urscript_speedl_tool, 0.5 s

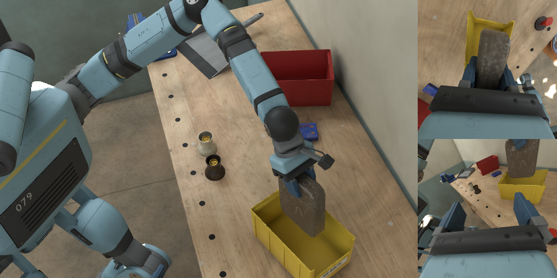R -166 1058 533, 41 7 91, 91 10 -41, 94. L 112 1044 761, 24 92 -31, -81 1 -59, 38. Camera 2202, -8 75 66, 99 10 0

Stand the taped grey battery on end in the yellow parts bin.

speedl(in_tool([0.000, 0.000, 0.000, 0.00, 0.00, 0.00]), a=5) # right
rq_move(0) # right
speedl(in_tool([-0.068, 0.000, 0.163, 0.00, 0.04, 0.00]), a=5) # left
rq_move(178) # left
